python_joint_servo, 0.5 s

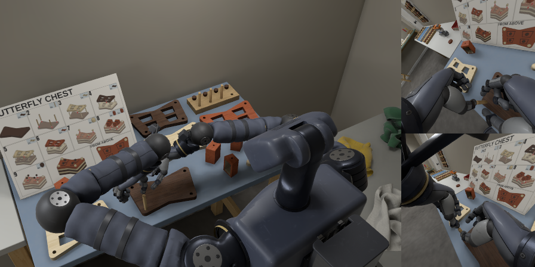R joints 64 23 -72 103 71 -42 61, 464 145 110, -40 68 -62, 86 51 0, 12, tips 15 28 124, 15 66 126, 7 44 74, -10 40 66, -22 39 60. L joints 108 41 -106 122 78 -101 133, 461 192 111, -7 -9 -99, -57 -81 12, 31, tips 15 -24 124, 21 -70 125, 4 -70 125, -12 -71 122, -27 -72 109. Torso joints 672. Base. Camera -297 500 1147, 57 -42 -71, -58 -81 1
right.servo_j([1.123, 0.400, -1.256, 1.797, 1.248, -0.726, 1.061])
right.gripper.move(0.012)
right.move_thumb(0.015, 0.028, 0.124)
right.move_index(0.015, 0.066, 0.126)
right.move_middle(0.007, 0.044, 0.074)
right.move_ring(-0.010, 0.040, 0.066)
right.move_little(-0.022, 0.039, 0.060)
left.servo_j([1.893, 0.723, -1.854, 2.129, 1.361, -1.755, 2.314])
left.gripper.move(0.031)
left.move_thumb(0.015, -0.024, 0.124)
left.move_index(0.021, -0.070, 0.125)
left.move_middle(0.004, -0.070, 0.125)
left.move_ring(-0.012, -0.071, 0.122)
left.move_little(-0.027, -0.072, 0.109)
torso.move(0.672)
base.move(0.000, 0.000, 0.000)

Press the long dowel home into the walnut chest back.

right.servo_j([1.123, 0.397, -1.257, 1.790, 1.253, -0.725, 1.054])
right.move_middle(0.006, 0.044, 0.073)
right.move_little(-0.021, 0.039, 0.060)
left.servo_j([1.850, 0.708, -1.874, 2.116, 1.316, -1.730, 2.331])
base.move(0.000, 0.000, -0.001)
